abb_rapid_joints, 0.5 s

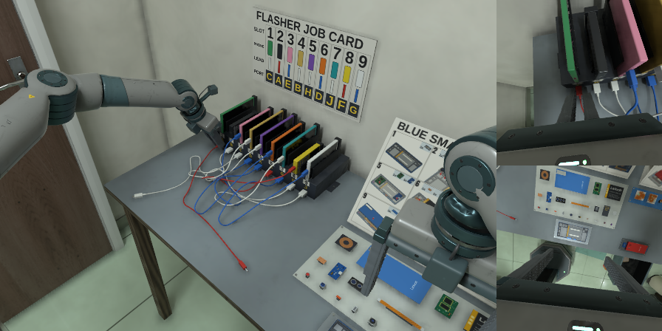R joints 91 57 -61 118 -75 116 -116, 488 -325 288, 0 0 -100, 0 -100 0, 128. L joints 91 38 -115 58 95 -44 18, 858 411 26, 46 -3 -89, -7 -100 0, 15. Torso joints 657. Base. Camera 157 -313 756, 59 50 -64, 64 -77 -1
T_ROB_R: MoveAbsJ [91.2,56.7,-61.3,117.5,-74.6,115.7,-115.5], vmax, fine, tool0;
T_ROB_R: g_MoveTo 128.0;
T_ROB_L: MoveAbsJ [91.2,38.4,-115.3,58.3,95.4,-43.6,18.3], vmax, fine, tool0;
T_ROB_L: g_MoveTo 14.6;
Set_torso [657.3];
Set_base [0.0,0.0,0.0];

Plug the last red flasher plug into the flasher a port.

T_ROB_R: MoveAbsJ [91.2,56.7,-61.3,117.4,-74.6,115.7,-115.6], vmax, fine, tool0;
T_ROB_L: MoveAbsJ [91.8,39.7,-116.1,61.3,92.8,-41.7,21.3], vmax, fine, tool0;
T_ROB_L: g_MoveTo 0.0;
Set_base [0.3,0.0,0.0];
